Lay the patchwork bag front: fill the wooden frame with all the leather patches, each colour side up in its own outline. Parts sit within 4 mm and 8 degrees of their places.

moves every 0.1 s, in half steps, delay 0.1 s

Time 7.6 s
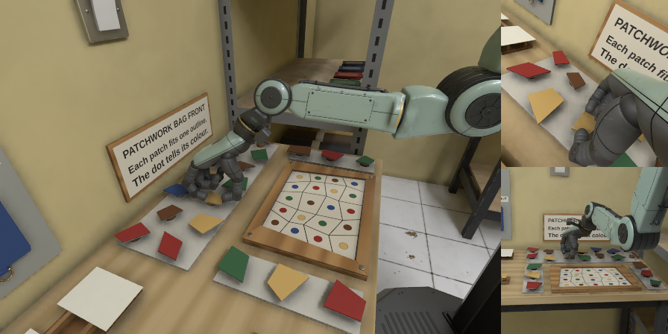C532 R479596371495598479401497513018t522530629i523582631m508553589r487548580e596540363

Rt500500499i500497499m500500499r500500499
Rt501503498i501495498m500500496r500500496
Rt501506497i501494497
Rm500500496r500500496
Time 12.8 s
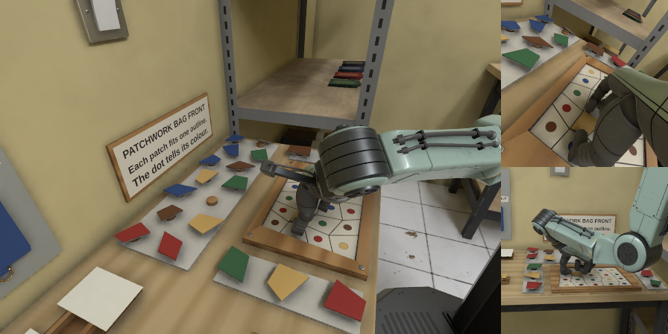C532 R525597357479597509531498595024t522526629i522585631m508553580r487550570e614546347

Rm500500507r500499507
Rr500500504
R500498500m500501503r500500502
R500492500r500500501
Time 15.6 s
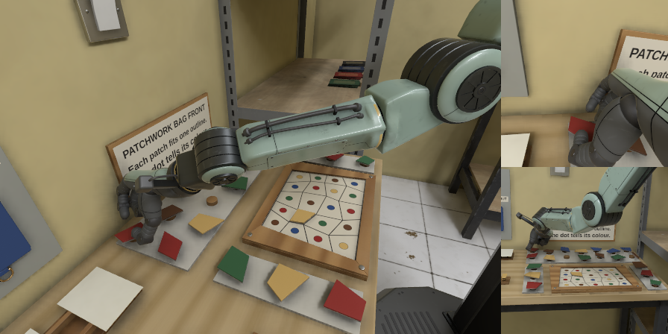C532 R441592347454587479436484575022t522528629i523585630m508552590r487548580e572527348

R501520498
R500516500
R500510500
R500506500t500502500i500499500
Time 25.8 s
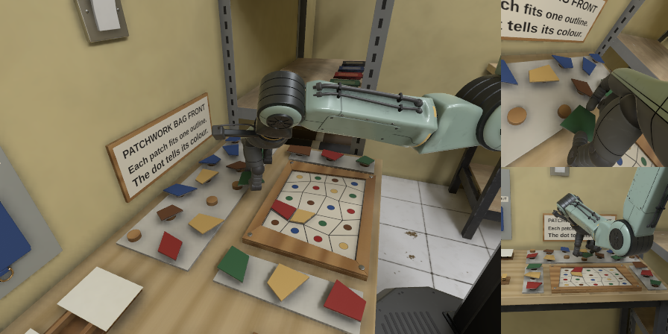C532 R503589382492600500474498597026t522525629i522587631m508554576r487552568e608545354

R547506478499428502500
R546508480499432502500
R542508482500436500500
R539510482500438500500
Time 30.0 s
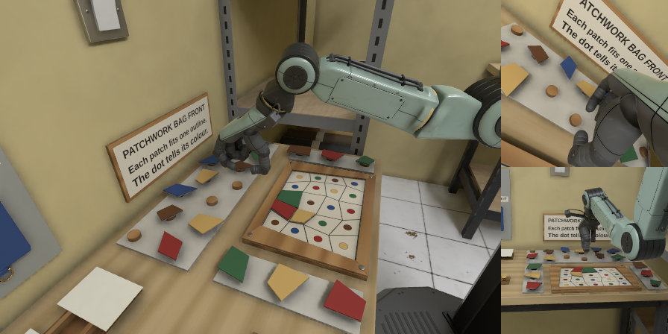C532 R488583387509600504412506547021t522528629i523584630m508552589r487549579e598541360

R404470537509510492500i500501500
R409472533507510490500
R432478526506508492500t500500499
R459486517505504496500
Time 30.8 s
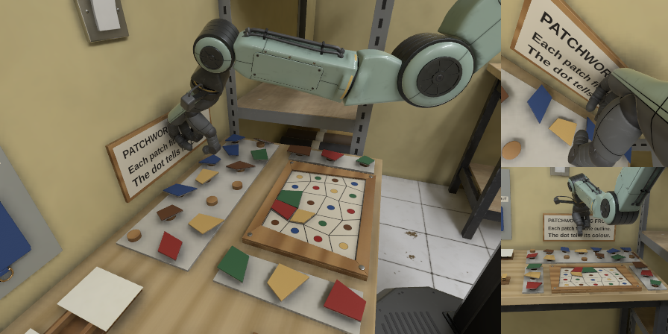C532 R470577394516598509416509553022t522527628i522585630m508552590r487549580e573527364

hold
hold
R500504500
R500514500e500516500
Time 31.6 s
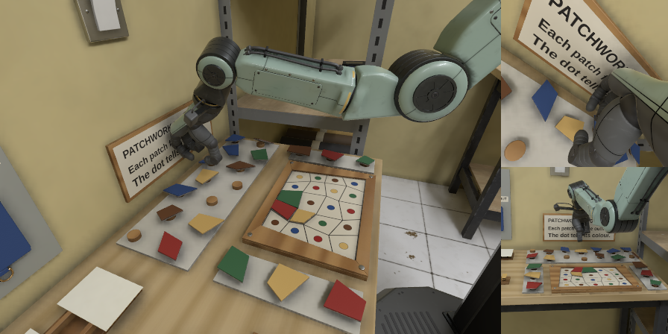C532 R470588394516598509416509553022t522527628i522585630m508552590r487549580e573535364

R500536500e500540500
R500522500e500534500
hold
hold
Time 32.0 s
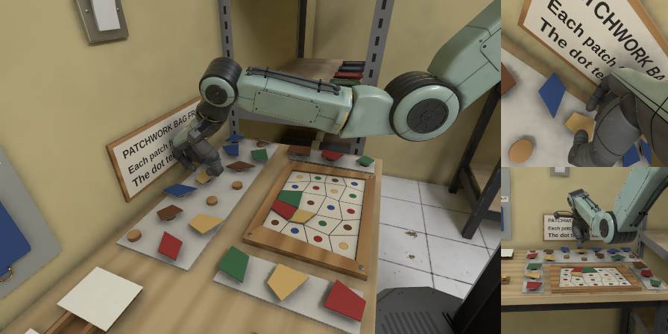C532 R470592394516598509416509553022t522527628i522585630m508552590r487549580e573542364

hold
hold
hold
R501510498
R502518497
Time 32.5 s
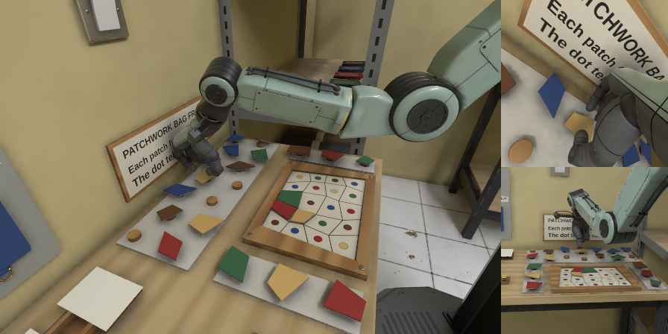C532 R470592394516598509416509553022t522527628i522585630m508552590r487549580e573542364

R501520498
R498516499
R500510500
R500506500t500501500i500499500
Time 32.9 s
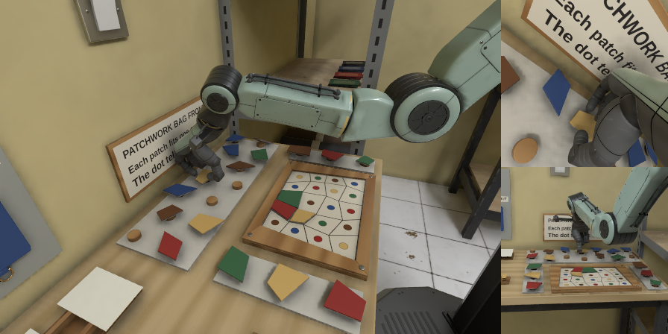C532 R470596394516598509416509553022t522527628i522585630m508552590r487549580e573542364

R500504500t500504500i500495500
Rt500504500
Rt500504500i500495500
Ri500496500
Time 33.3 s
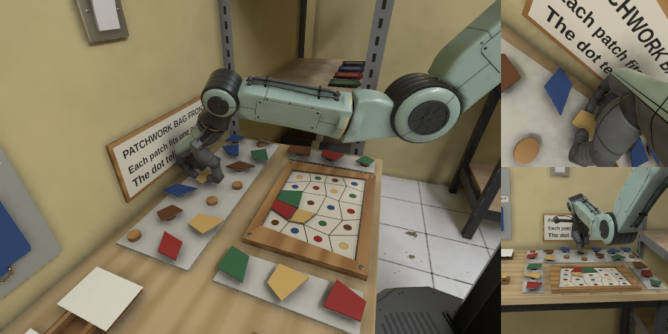C532 R470596394516598509416509553017t522530628i523581630m508552590r487549580e573542364

Rt500499500i500499500
Rt501502499i501497499m500500497r500500497
Rt501505498i501494497m500499496r500500496
Rt501506498
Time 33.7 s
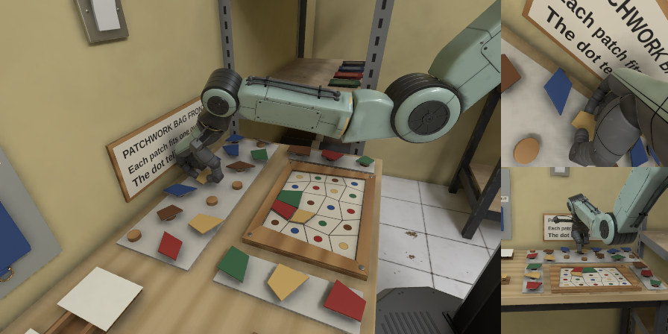C532 R470596394516598509416509553016t522531629i523580630m508552588r487549578e573542364

R500494500t500508498i501493498m500500496r500500497
R500488500m500500496r500500497
R500480500t500508497m500500496r500500497
R503476500m500500496r500501497
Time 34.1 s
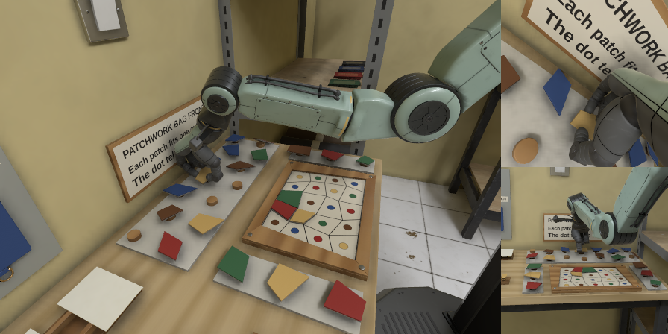C532 R470595394516598509416509553015t522531630i524578629m508552583r487549574e573542364

R511476499m500500496r500501497
R526482495
R556488490501498498500m500501497r500501497
R586492483
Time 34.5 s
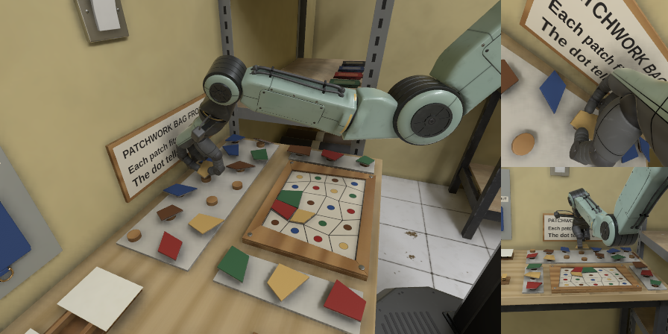C532 R474590393515598509416508553014t522531630i524578630m508552578r487550570e579546363

R605496478500496500500
R614498474498496499500m500502499r500501498
R616500473
R615502475500498497500
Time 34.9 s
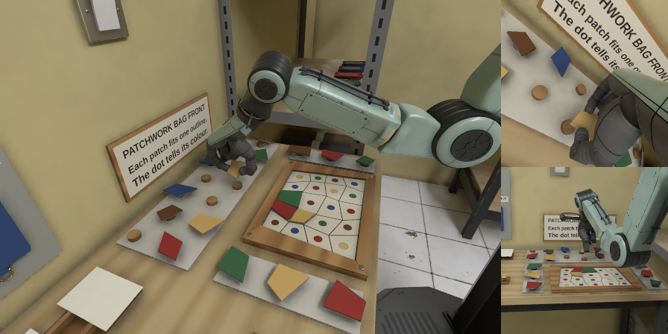C532 R497589388515598509414508551015t522532630i524578630m508554576r487551568e600557359

R615506475500496497500
R618506475
R618508475500498497500
R615512475500498497500
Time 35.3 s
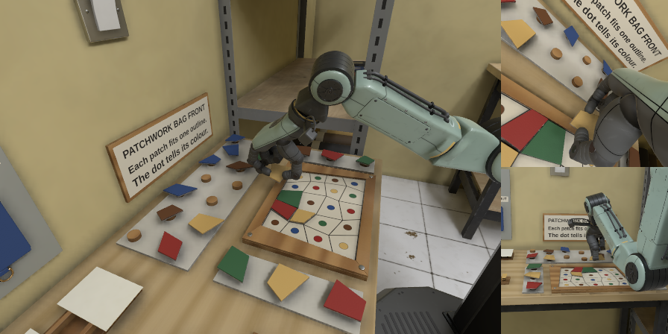C532 R522589383514598510413508549016t522532630i524578630m508554576r487551567e625562355

R608514477500498497500
R597514479500498497500
R569516485
R540518490
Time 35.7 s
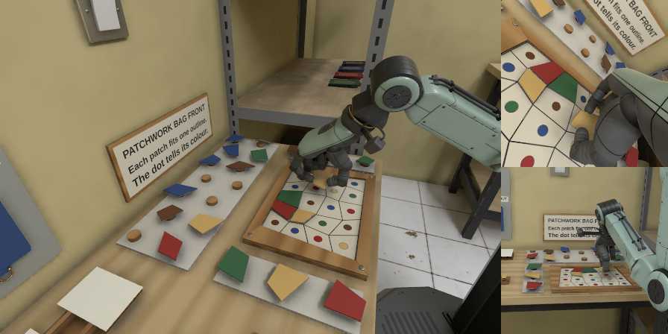C532 R546593378515598510412508548016t522532630i524578630m508554576r487551567e646562353

R516512495
hold
hold
Rt501508495i500495499
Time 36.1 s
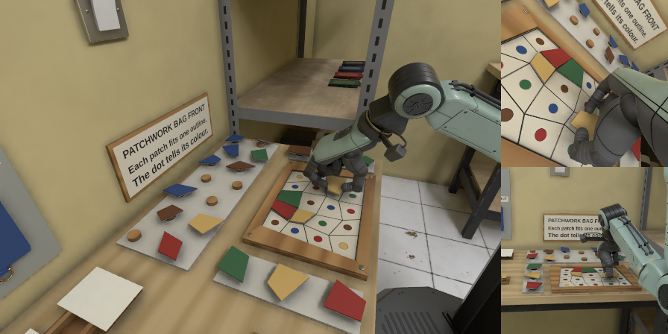C532 R548594377515598510412509548016t522532630i524578630m508554576r487551567e649562353

hold
hold
R500504500497500500500
R500506500493502502500
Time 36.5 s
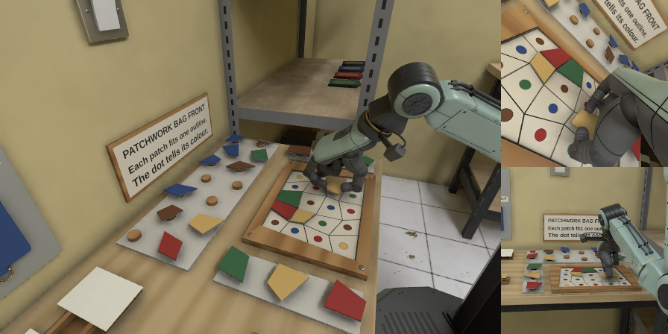C532 R548594377515598510413509548016t523532629i523580631m508554576r487551567e649562352

R500508500493502502500
R498506499493502502500
R498506499
R500504500
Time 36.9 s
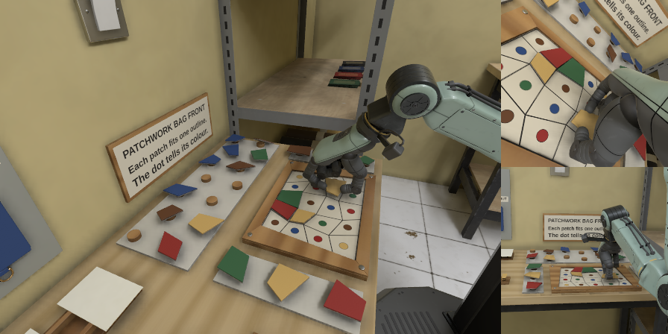C532 R548596377514599504413510548016t523532629i523580631m508554576r487551567e649562352

hold
hold
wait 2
R501500498
R501500498500498500500
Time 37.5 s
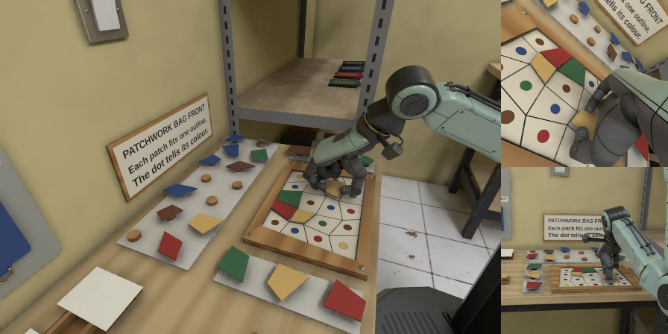C532 R548596377514599504413510548016t523532629i523580631m508554576r487551567e649562352

hold
hold
Rt500505498i501494499
Rt500502499i500498499
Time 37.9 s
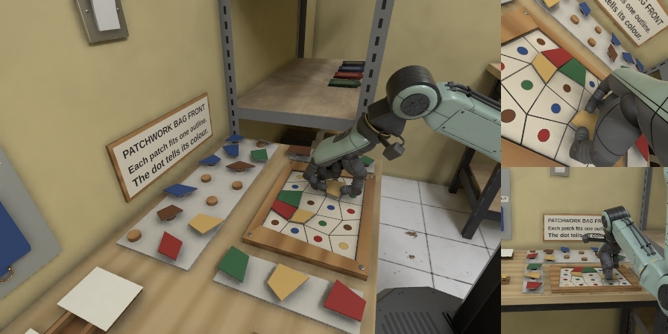C532 R548596376514599504413510548016t523532629i523580631m508554576r487551567e650562352

Rt500499500i500500499
Ri500501500
Rt500499500i500501500
Rt500499500i500501500
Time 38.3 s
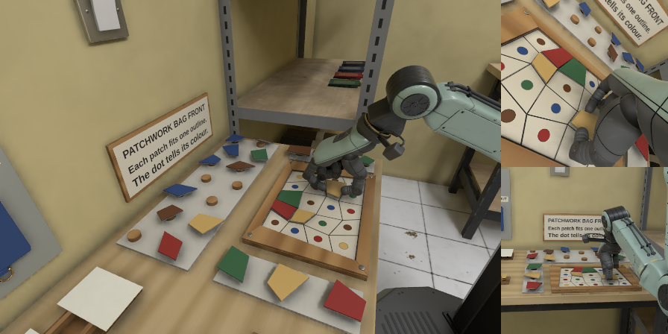C532 R548596376514599504413510548018t523531629i523581631m508554576r487551567e650562352

Rt500497500i499503500
Rt500495500i499506500m500499504r500499504
Rm500498508r500498506
Ri500502500m500498509r500499506
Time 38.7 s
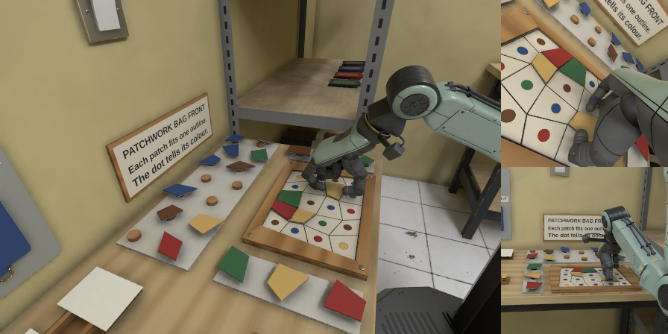C532 R548596376514599504413510548025t522526629i522587631m508553582r487550572e650562352

Rm500499508r500499507
R500496500m500500505r500499506
R500492500m500500503r500499505
R500486500
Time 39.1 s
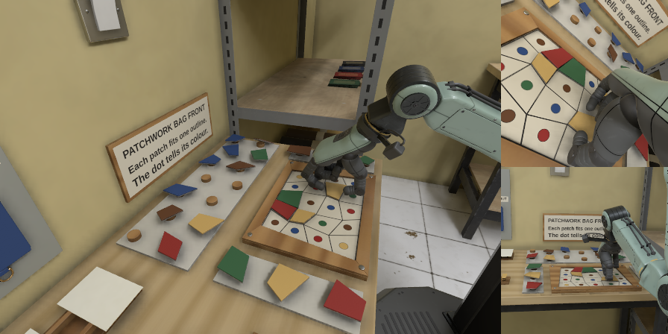C532 R548595376514599504413510548024t522526629i522587631m508552588r487549578e649562352

R500482497t500499500i500501500m500500501
R493480490500502500500t499497500i499503500
R484480475500504500500
R468484450499510502500
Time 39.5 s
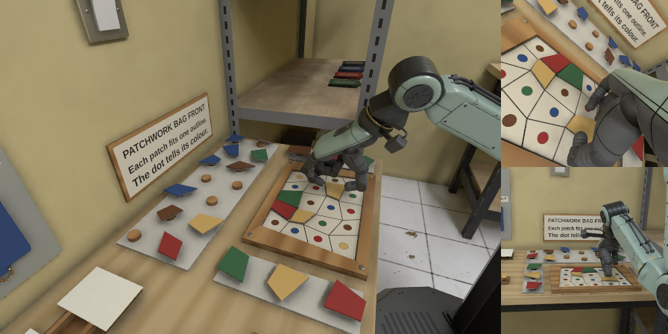C532 R546591374514599504413510549028t522524629i522589631m508552589r487549579e647562353

R455488425497514500500
R444488409497516500500
R439490402498516503500
R438494400498516503500
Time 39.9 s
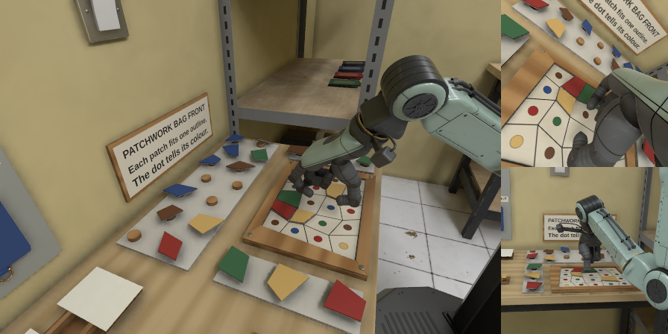C532 R533589352512599501420509560029t522523629i522590631m508552589r487549579e632563354

R440498398496516502500
R440500398496518502500
R440504401498518503500
R441506406498516503500
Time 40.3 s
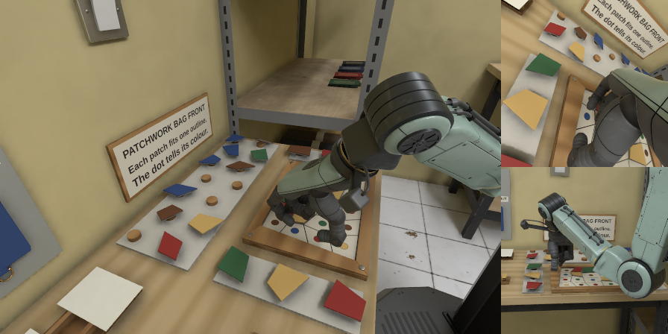C532 R521589333511599499428508569029t522523629i522590631m508552589r487549579e614561346

R449508415498514503500
R465512440498510503500
R480514467
R491510488
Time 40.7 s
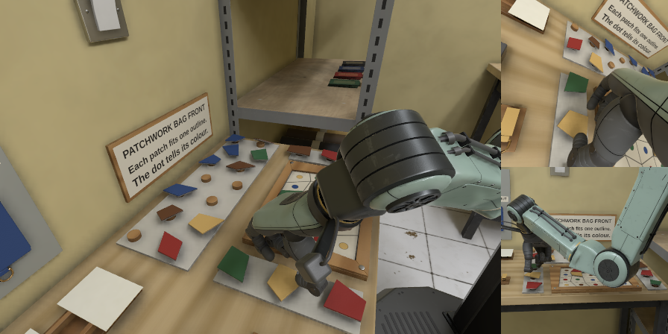C532 R513592319509600498434508575029t522523629i522590631m508552589r487549579e604557338

R497504498499500502500
R500500500
hold
hold
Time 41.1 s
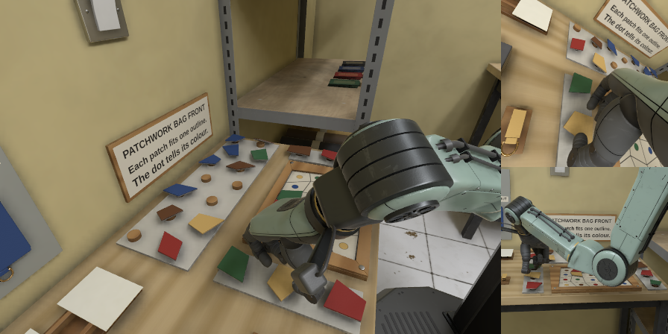C532 R513592318508600497434508575029t522523629i522590631m508552589r487549579e604557338

hold
R500500503
hold
hold
hold
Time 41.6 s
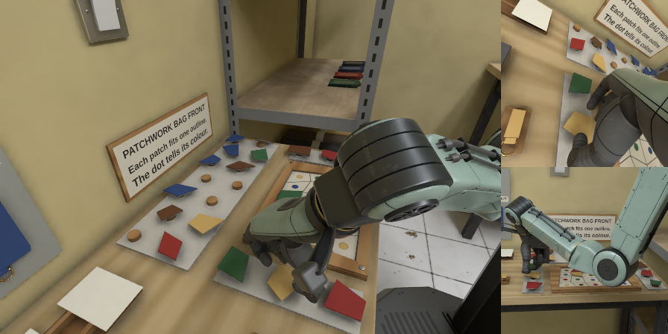C532 R513592318508600497434508575029t522523629i522590631m508552589r487549579e604557338

R500508500
R501516498
R501518498
R501514498
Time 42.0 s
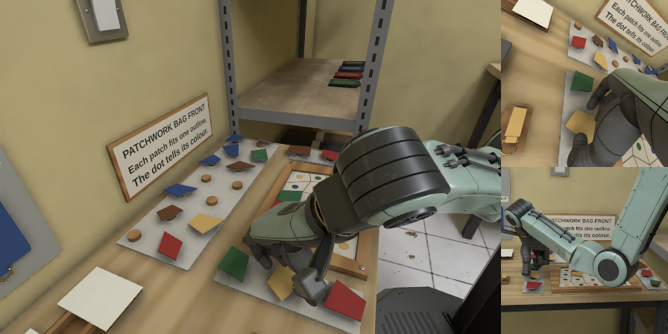C532 R513595318508600497434508575029t522523629i522590631m508552589r487549579e605557339

R500510500
R500508500t500501500i500499500
Rt501504500i501496500
hold
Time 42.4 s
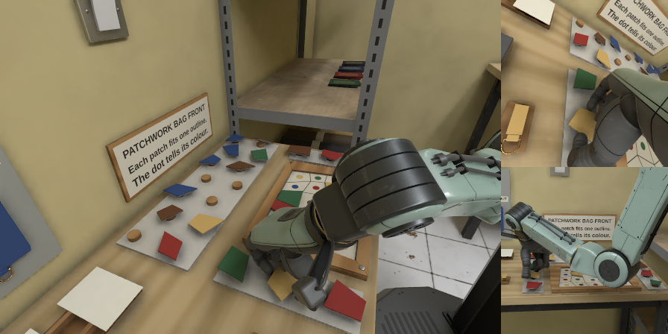C532 R513597318508600497434508574025t522525629i522587631m508552589r487549579e605558339

Rt501505500i501495500
Rt500504500i500495500
Rt500500499i500499500
Rt500501499i500497499
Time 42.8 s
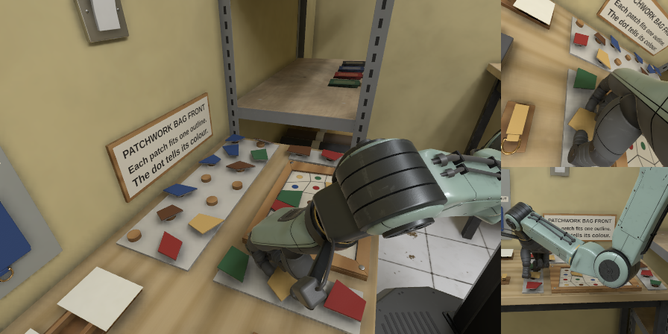C532 R513596318508600497434508574022t522527629i522584631m508552589r487549579e605558339

Rt500504498i501495497m500500497r500500497
Rt500507498i501493497m500500496
R500494500r500500496
R500488500t501508498i501493499m500500496r500500497
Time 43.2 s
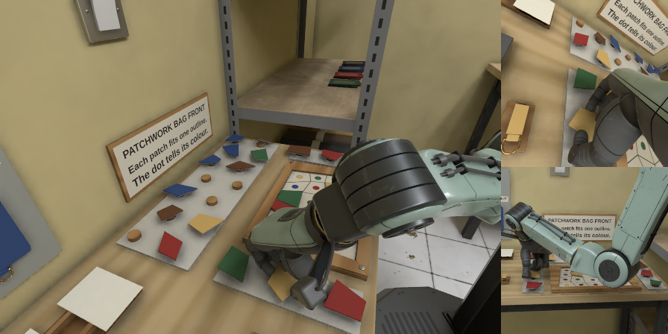C532 R513596318508600497434508575021t522527629i523583630m508552586r487549576e605558339

R500480500m500500496r500500497
R502474501m500500496r500500497
R508474506498496499500m500500496r500501497
R519478515500490500500
